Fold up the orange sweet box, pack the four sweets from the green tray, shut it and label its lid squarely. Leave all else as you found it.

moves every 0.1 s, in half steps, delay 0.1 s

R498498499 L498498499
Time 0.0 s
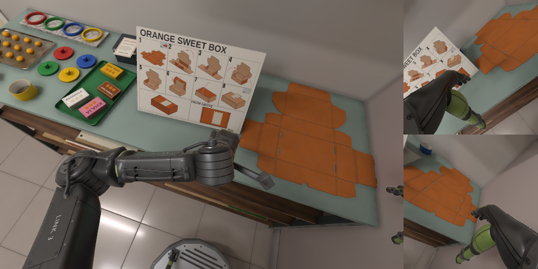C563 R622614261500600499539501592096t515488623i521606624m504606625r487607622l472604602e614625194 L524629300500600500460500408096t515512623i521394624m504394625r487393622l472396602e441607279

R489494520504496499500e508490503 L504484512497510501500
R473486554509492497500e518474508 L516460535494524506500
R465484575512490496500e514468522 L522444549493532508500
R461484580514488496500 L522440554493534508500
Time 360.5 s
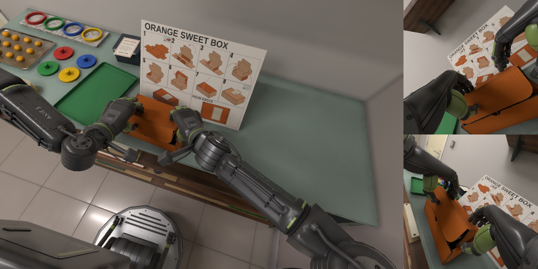C563 R487633324473592527470465589052t515513625i521580625m504580625r487581621l472582609e559580236 L456630332513589544474546415035t515479624i521430625m504429625r487429621l473433609e378584328

L497500501503498499500
hold
L498500499500500500500m500504499l500501500
hold
hold
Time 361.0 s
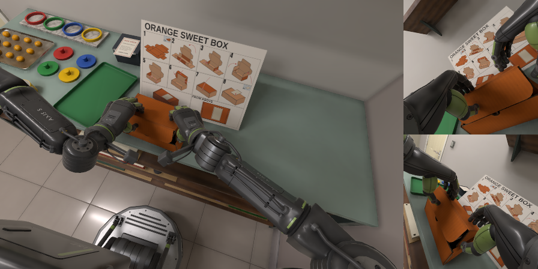C563 R487633324473592527470465589052t515513625i521580625m504580625r487581621l472582609e559580236 L456630332514588545475547416034t514479624i521430625m504429625r487429621l473433609e379585328

R497498497
hold
R496498499
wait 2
R518484491t500504500i500496500m500496500r501497500l500497500 L498500499495502503500
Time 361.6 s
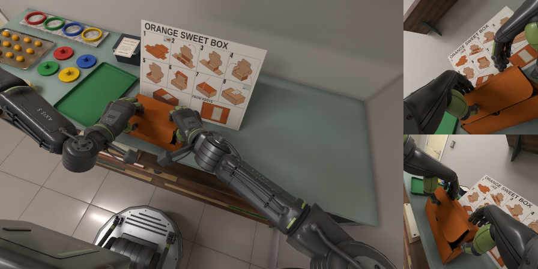C563 R487633324473592527470465589052t515513625i521580625m504580625r487581621l472582609e559580236 L456630332514588545475547416034t514479624i521430625m504429625r487429621l473433609e379585328

R539472484t500505500i500495500m500495500r501495500l500495500 L498498499488506504500t500498500i500501500m500501500
R543478485501504498500t500505500i500495500m500495500 L496494499486506504500t500501500i500499500m500499500r500499500l500499500
R536494493500508494500t500504500i500495500m500495500r500495500l500495500 L497494497486506504500t500503500i500497500m500497500r500497500l500497500e482486498
R540512501501514490500t500504500i500495500m500495500r500496500l500495500 L498496499485506506500t500505500i500495500m500495500r500495500l500495500
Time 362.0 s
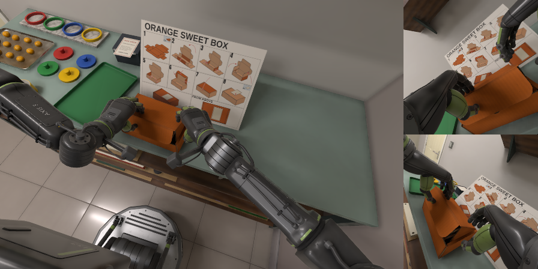C563 R494629322474592528471465589044t515517625i521576625m504576625r488576621l472578609e560578228 L456630331513591539471541413035t514480624i521430625m504429625r487429621l473433609e376584328

R547526505503522484500t500504500i500495500m500495500r500496500l500495500 L497496501486506504500t500515500i500485500m500485500r500486500l499480500
R551532504504526482500t500505500i500496500m500495500r500496500l500495500 L498494499489504503500t501519500i500484500m500484500r500485500l500481500
R551530504506524483500t500505500i500496500m500495500r500496500l500495500 L498494499491502503500t501518499r500488500
R533518503504514489500t500505500i500496500m500495500r500496500l500495500 L498494499493502502500t501512499l501496499
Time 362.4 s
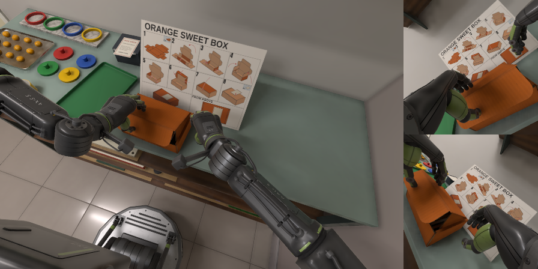C563 R505634323488594532481466592033t515522625i521570625m504570625r488571621l472572609e561583225 L456630331511595529466531411062t514493624i521416625m503416625r487416622l472415610e373582327

Rt500505500i500496500m500495500r500496500l500495500 L500492500493500502500i500498500l500499500
Rt500505500i500496500m500495500r500496500l500495500 L497492501493500502500t501502500l500499500
R496498499500500500500t500505500i500495500m500495500r500496500l500494500 L497494501495500503500t500499500
R496498499t500505500i500495500m500495500r500496500l500494500 L497494501495500503500t500496501l500498499
